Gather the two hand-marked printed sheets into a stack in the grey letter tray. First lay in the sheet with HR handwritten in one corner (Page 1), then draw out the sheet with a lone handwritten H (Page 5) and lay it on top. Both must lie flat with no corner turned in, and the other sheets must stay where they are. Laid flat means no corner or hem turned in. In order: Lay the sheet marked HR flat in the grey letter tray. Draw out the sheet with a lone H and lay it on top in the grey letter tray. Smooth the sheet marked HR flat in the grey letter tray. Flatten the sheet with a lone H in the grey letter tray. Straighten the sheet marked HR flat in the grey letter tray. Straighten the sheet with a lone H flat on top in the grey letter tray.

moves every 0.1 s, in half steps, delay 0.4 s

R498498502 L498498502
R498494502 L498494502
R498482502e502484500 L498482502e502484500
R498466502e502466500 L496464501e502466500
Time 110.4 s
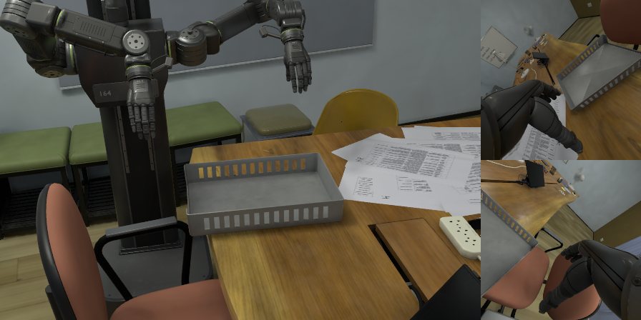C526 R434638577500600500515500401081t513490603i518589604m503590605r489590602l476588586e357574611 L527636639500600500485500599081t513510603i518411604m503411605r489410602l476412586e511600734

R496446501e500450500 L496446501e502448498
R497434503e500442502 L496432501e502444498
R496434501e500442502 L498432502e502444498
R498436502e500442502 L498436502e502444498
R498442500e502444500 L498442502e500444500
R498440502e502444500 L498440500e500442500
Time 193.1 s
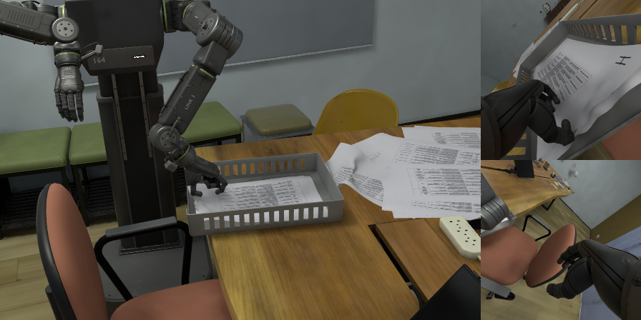C526 R390630585500600500516500401039t513513604i518565605m503565605r490566602l477568592e314562611 L467690581501600500401500487020t514483591i514438592m506464562r492466555l482467550e479593616

L503464503
L500480502499504504500
L500492500500502502500
hold
hold
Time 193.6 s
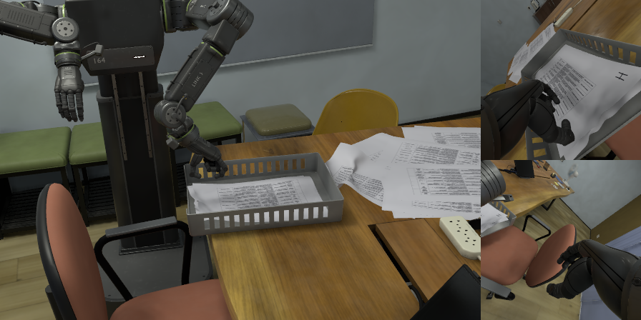C526 R390630585501600500516500401039t513513604i518565605m503565605r490566602l477568592e314562611 L467677581490600499401490493020t514483591i514438592m506464562r492466555l482467550e487582620

hold
L505506493501486496500
L508512482502474491500
L511518475504462489500
L510520471503458487500e447532473
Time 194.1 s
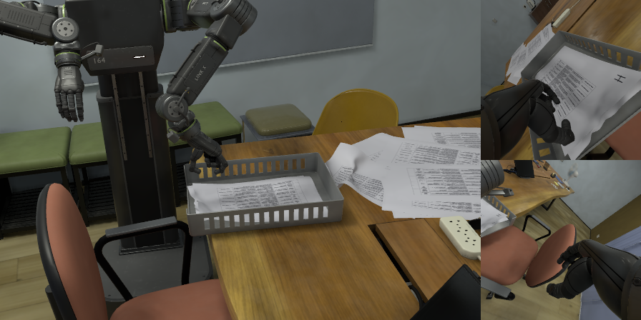C526 R390630585500600500516500401039t513513604i518565605m503565605r490566602l477568592e314562611 L467675581488599499401488495020t514483591i514438592m506464562r492466555l482467550e488580621

L512520471503456487500e441532472
L512522471503458485500e433532474
L508524472501462487500e436538477
L503530477500470490500e438544479
Re500500500 L496534482501480494500e450544486
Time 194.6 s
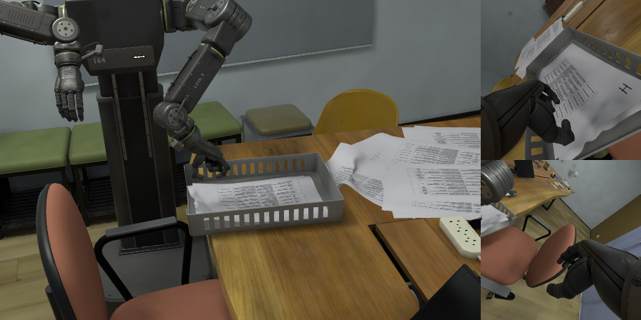C526 R390630585500600500516500401039t513513604i518565605m503565605r490566602l477568592e314562611 L469678577493600500403493478020t514483591i514438592m506464562r492466555l482467550e484585618

L494538489499490496500
L490540494
L491540496
L489540496
L491538498
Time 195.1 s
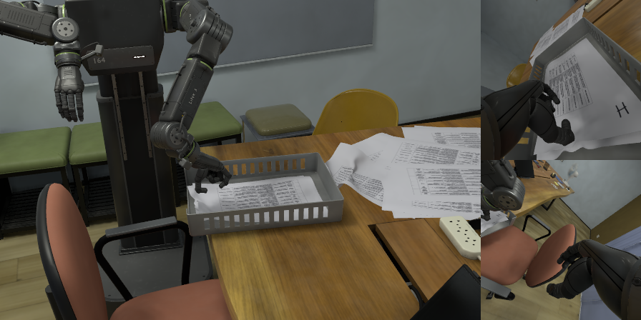C526 R390630585500600500516500401039t513513604i518565605m503565605r490566602l477568592e314562611 L470682572501600501411501455020t514483591i514438592m506464562r492466555l482467550e472592614

L492536500
L494530499
hold
hold
Lt500501500
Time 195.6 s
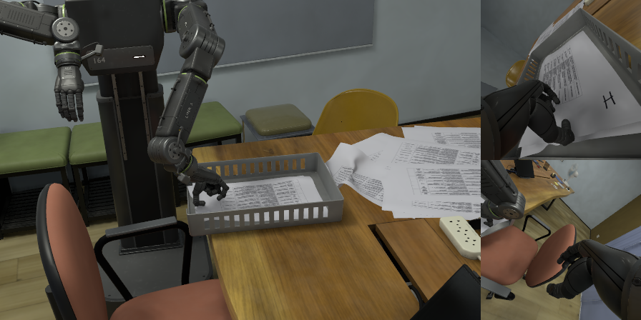C526 R390630585500600500516500401039t513513604i518565605m503565605r490566602l477568592e314562611 L468691570502600501412502453020t514483591i514438592m506464562r492466555l482467550e467600613

L500504502t499501500
hold
hold
L500490502
L500476502
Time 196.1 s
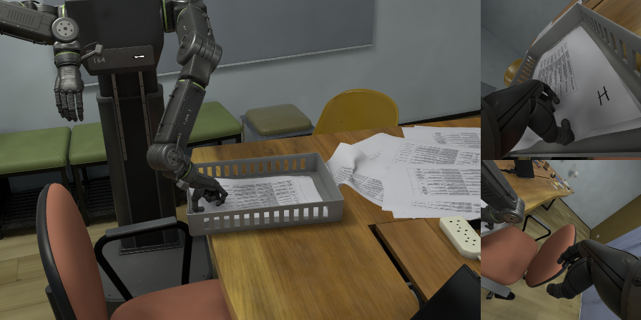C526 R390630585501600500516500401039t513513604i518565605m503565605r490566602l477568592e314562611 L468695570502600501412502453020t514483590i514438592m506464562r492466555l482467550e465604613

L500464502
L501454504498502502500
L501440504497506507500
L503426503494508511500
L503414503493510516500
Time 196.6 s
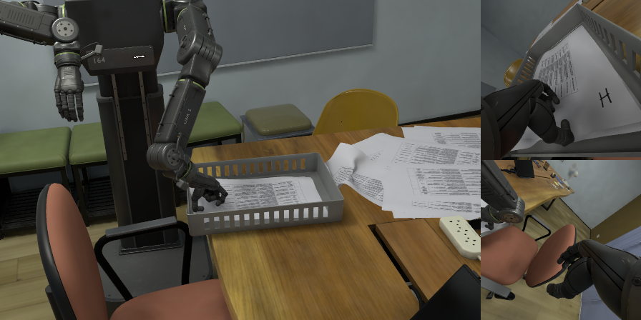C526 R390630585500600500516500401039t513513604i518565605m503565605r490566602l477568592e314562611 L468694570502600501412502453020t513484590i514438592m506464562r492466555l482467550e466603613

L503408503493510516500e549416518
L503418503495510515500e541430518
L501436504496508511500e528446516
L501460504
L500478502499502504500
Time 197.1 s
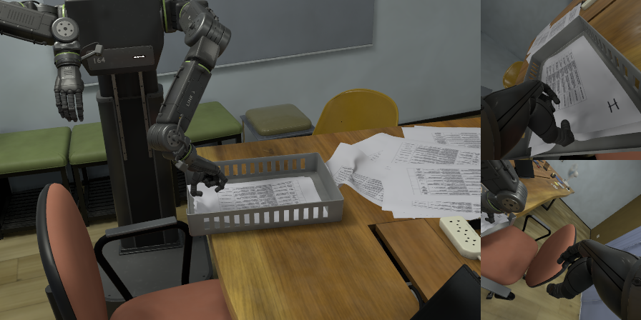C526 R390630585501600500516500401039t513513604i518565605m503565605r490566602l477568592e314562611 L468682570497600498410496456020t513484590i514438592m506464562r492466555l482467550e473591614

hold
hold
hold
L504512491494496493500
L508526480491494486500
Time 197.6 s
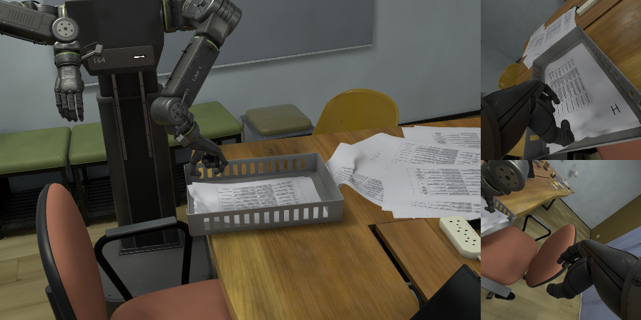C526 R390630585500600500516500401039t513513604i518565605m503565605r490566602l477568592e314562611 L468670570490599495409489461020t513484590i514438592m506464562r492466555l482467550e479580617

L513544465485490477500
L515554456483488471500
L513554456482488471500
L510552463484490475500
L505548476488492484500e464572493
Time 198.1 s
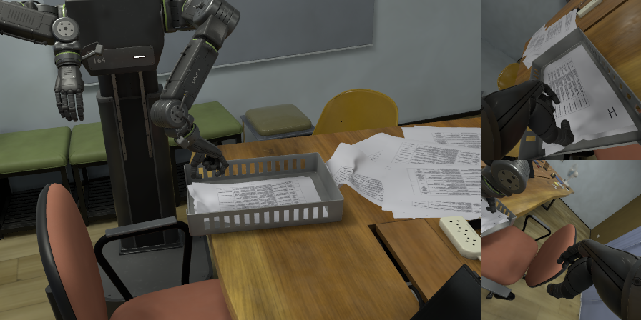C526 R390630585500600500516500401039t513513604i518565605m503565605r490566602l477568592e314562611 L469672568493599493409491459020t513484590i514438592m506464562r492466555l482467550e477581616

L499546488
L495546495
L496546499498500498500
L494544499
L494542499e483554506
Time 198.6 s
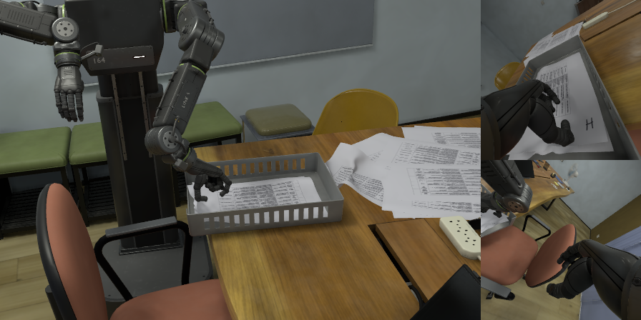C526 R390630585500600500516500401039t513513604i518565605m503565605r490566602l477568592e314562611 L471683560510598484412501453020t513484590i514438592m506464562r492466555l482467550e467595613

L494538499e485552507
L496532501
hold
hold
Lt501500500
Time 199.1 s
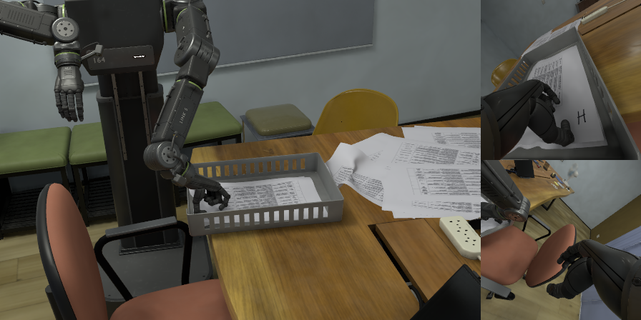C526 R390630585500600500516500401039t513513604i518565605m503565605r490566602l477568592e314562611 L470692559511598483412502453020t513484590i514438592m506464562r492466555l482467550e463605613

hold
hold
L500492502
L500480502
L500470502t500500501
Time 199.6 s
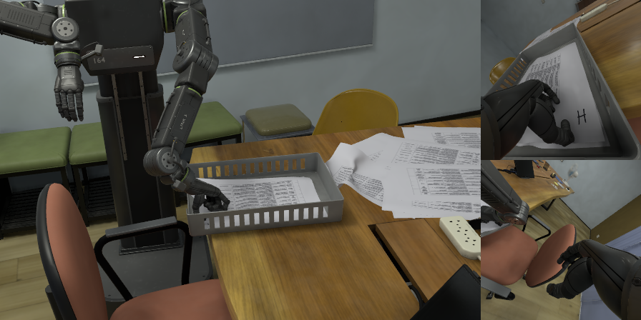C526 R390630585501600500516500401039t513513604i518565605m503565605r490566602l477568592e314562611 L470695558511598482412502453020t514484590i514438592m506464562r492466555l482467550e462610614

L501462504500502502500
L503452503503504505500
L502442502506506511500e524448497
L504428501512508518500e529434500
L504416501515508521500e529426502
L504412501515510523500e528426504
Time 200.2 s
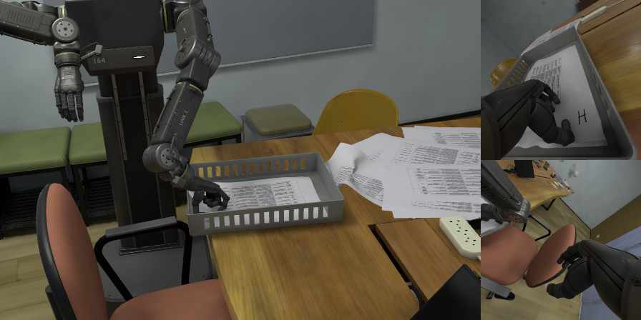C526 R390630585500600500516500401039t513513604i518565605m503565605r490566602l477568592e314562611 L470692558511598482412502453020t514484591i514438592m506464562r492466555l482467550e464606613

L502416502513510524500e524432505
L502430502512508520500e518450506
L502446502509506514500e510462506
L500466502506504509500
hold
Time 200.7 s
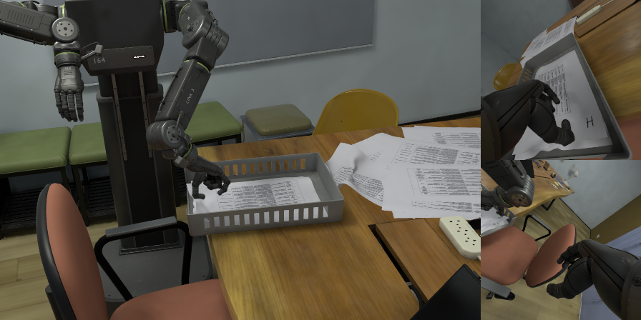C526 R390630585500600500516500401039t513513604i518565605m503565605r490566602l477568592e314562611 L470678558500599489410495458020t514484591i514438592m506464562r492466555l482467550e470593613

L500492502
hold
hold
L519494510500504500500
L537488519500510500500
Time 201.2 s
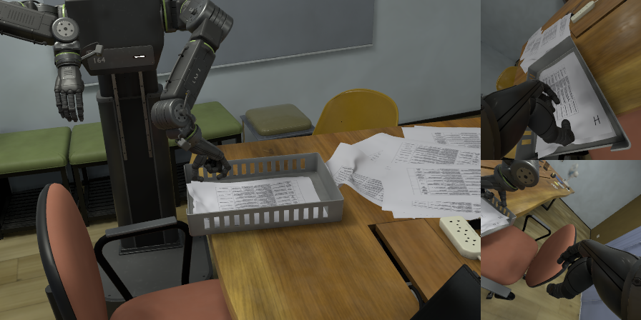C526 R390630585500600500516500401039t513513604i518565605m503565605r490566602l477568592e314562611 L470668558489599495409488461020t514484591i514438592m506464562r492466555l482467550e473585615

L564480529500516500500
L584474539500522500500
L605468549500526500500e584448547
L618464554502530498500e588446559
L625462559502532498500
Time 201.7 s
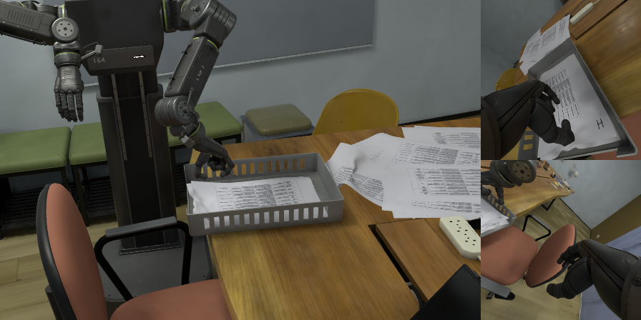C526 R390630585501600500516500401039t513513604i518565605m503565605r490566602l477568592e314562611 L472667559489599495408488463020t514484591i514438592m506464562r492466555l482467550e475583615

L627460559502532498500
L630460560502532498500
L628462560502534498500
L628466562502534498500
L626468565499534496500
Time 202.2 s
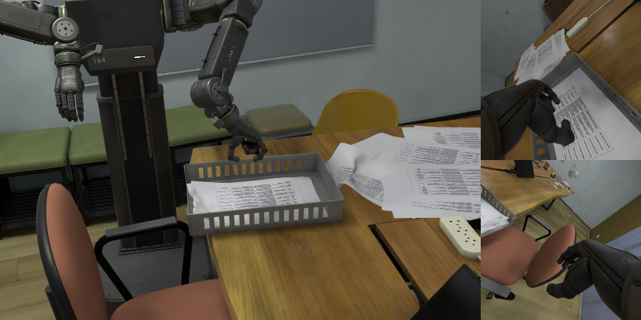C526 R390630585501600500516500401039t513513604i518565605m503565605r490566602l477568592e314562611 L495660569489599497402489482020t514484591i514438592m506464562r492466555l482467550e492573625

L627472567499534496500e595538629
L625474569499536494500e589558636
L625476569498536492500e577574637
L626478571498536492500e560580636
L626478571496536493500e544580628
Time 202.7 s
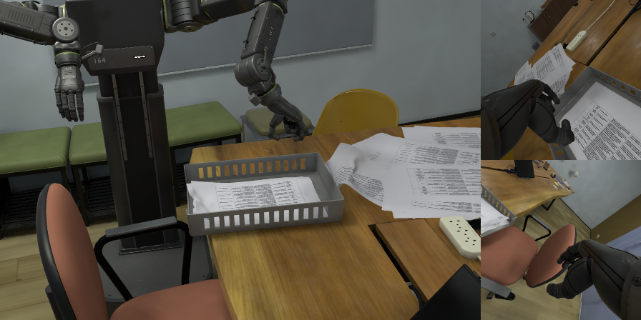C526 R390630585501600500516500401039t513513604i518565605m503565605r490566602l477568592e314562611 L518654580490599500401490503020t514484591i514438592m506464562r492466555l482467550e513570646

L626476573496536493500e529572623
L626476573496534491500e517560607
L626476571498534490500
L614478565498532492500
L601480558498528492500
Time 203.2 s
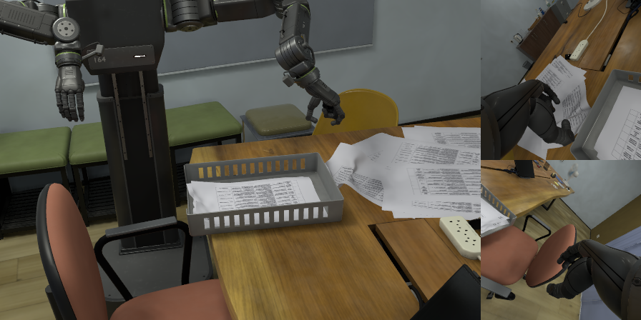C526 R390630585500600500516500401039t513513604i518565605m503565605r490566602l477568592e314562611 L544649593493600501404493529020t514484591i514438592m506464562r492466555l482467550e528583674

L578484547499522494500
L557488535499516494500
L533490521
hold
hold
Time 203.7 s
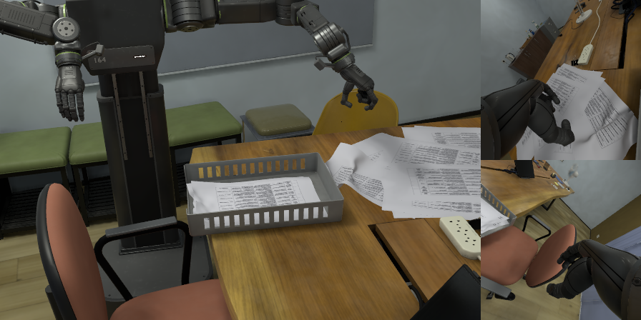C526 R390630585500600500516500401039t513513604i518565605m503565605r490566602l477568592e314562611 L570645608498600500414498551020t514484591i514438592m506464562r492466555l482467550e529593692

hold
hold
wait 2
L496498501
L494498501
hold
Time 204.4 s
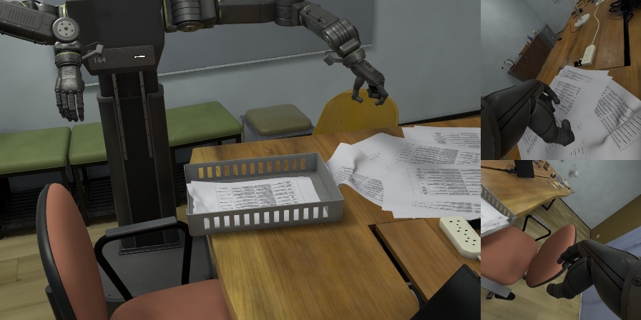C526 R390630585500600500516500401039t513513604i518565605m503565605r490566602l477568592e314562611 L576643611500600500417500556020t514484591i514438592m506464562r492466555l482467550e529595695

L496496501
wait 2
Lt503498501i500497501m500500501
Lt522487502i500485506m499501513r500501506l500500501
Lt538470496i501462502m498476538r499495527l500500514
Lt538455484i504453493m498432536r495461545l494481534
Lt518449473i508464487m499415510r495423527l485444530
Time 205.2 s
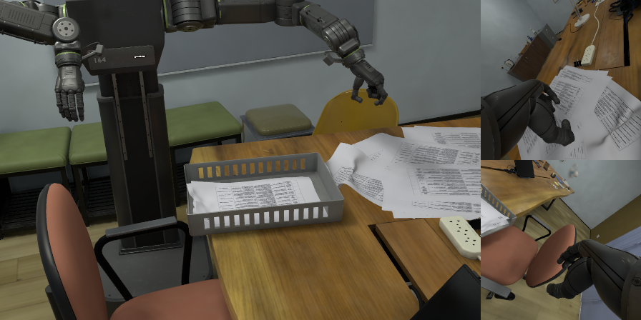C526 R390630585500600500516500401039t513513604i518565605m503565605r490566602l477568592e314562611 L575643611500600500417500556020t514484591i514438592m506464562r492466555l482467550e529595695

Lt495456473m500438488r495424500l484433506
Li505492493m501474485r497456484l488453487
Lt491489494i502495495m500491492l498484490
Lt494496499m500494494r499493493l501494494
L497500503t497499501r499495495
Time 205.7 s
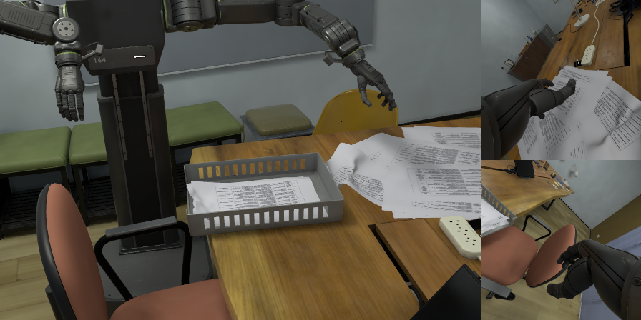C526 R390630585500600500516500401039t513513604i518565605m503565605r490566602l477568592e314562611 L575643611500600500417500556031t560431574i519386588m503389600r488409601l472430589e529595695

L497504503t500500501r499496496
Re498506502 L498508502e500510498
R498498502e497510507 L498516502t499500500e500518498
Re496514509 L498522502e500526498
Re496518511 L497530503e500532498
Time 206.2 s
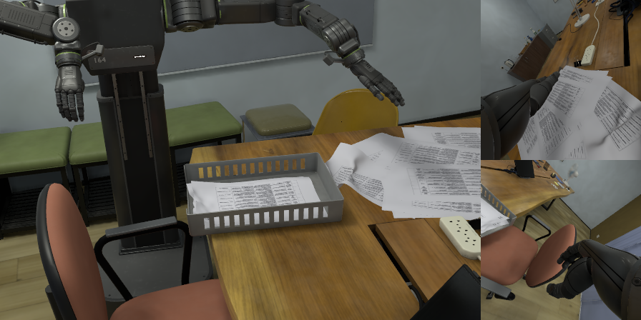C526 R390630585500600500516500401039t513513604i518565605m503565605r490566602l477568592e314562611 L575643611500600500417500556024t547413562i522380582m504372586r485380584l467398573e529595695

R496496501e495520513 L496534501e500536498
Re495524513 L498540500e500542498
Re493528516 L498544500e500546498
Re495530515 L498548500e500550498
Re495532515 L498552502e500552498
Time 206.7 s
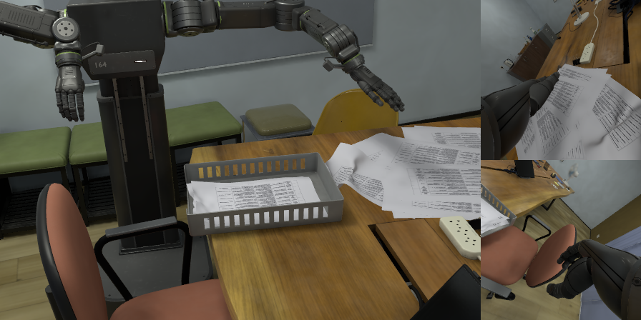C526 R390630585500600500516500401039t513513604i518565605m503565605r490566602l477568592e313564612 L575648611500600500417500556025t546413563i522379581m504372586r485378582l467397572e529598695

R498498502e497532515 L498554502e500550498
Re497532515 L498556502e500550498
Re497534515 L497558503e500550498
Re499536515 L496556501e500552498
Re499536515 L498554500e500554498
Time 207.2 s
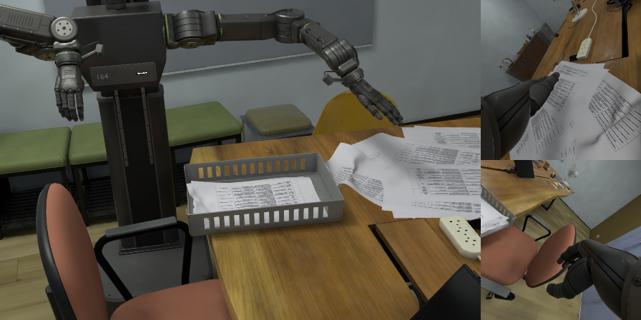C526 R390630585500600500516500401039t513513604i518565605m503565605r490566602l477568592e312569615 L575658611500600500417500556025t546413563i522379581m504372586r485378582l467397572e529608695

Re499538515 L498552500e500554498
Re501538514 L498548502e500554498
R498500502e501538514 L498544502e500554500
Re503536512 L498538502e500552500
Re502532510 L498534502e500544500
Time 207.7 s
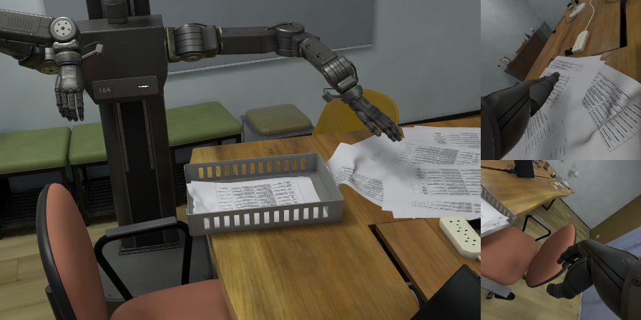C526 R390630585500600500516500401039t513513604i518565605m503565605r490566602l477568592e311576618 L575670611500600500417500556025t546413563i522379581m504372586r485378582l467397572e529618695

Re502524508 L498528502e500532498
L496522501e500522498
R496502501 L496514501e500514498
hold
hold
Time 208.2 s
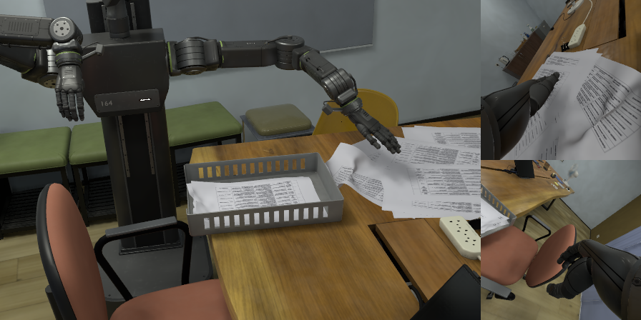C526 R390630585500600500516500401039t513513604i518565605m503565605r490566602l477568592e311584621 L576678611500600500417500556025t546413563i522379581m504372586r485378582l467397572e529629695

R498500502
hold
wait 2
Li499506507r501505506
hold
hold
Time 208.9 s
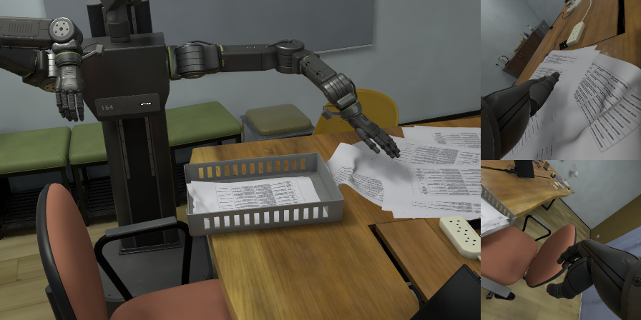C526 R390630585500600500516500401039t513513604i518565605m503565605r490566602l477568592e311586622 L575681611500600500417500556025t546413563i522379581m504372586r485378582l467397572e529632695

Lr501501501
Lr500500499
Lr500500499
Lr500501500
hold
hold
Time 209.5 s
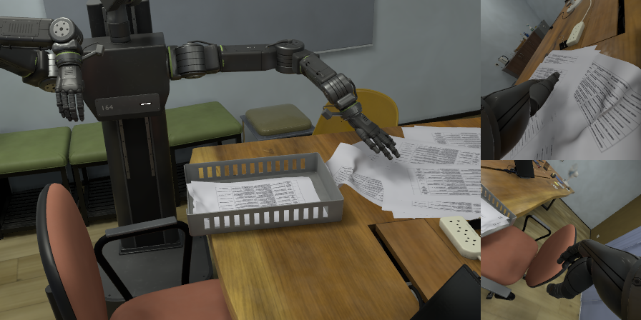C526 R390630585500600500516500401039t513513604i518565605m503565605r490566602l477568592e311586622 L575681611500600500417500556022t546413563i521385588m504372586r486383588l467397572e529632695

L509510492501502504500
L516524480502502508500
L524540470504504511500
L525548466504504511500
L522544471
L516538480501502504500
L508532490
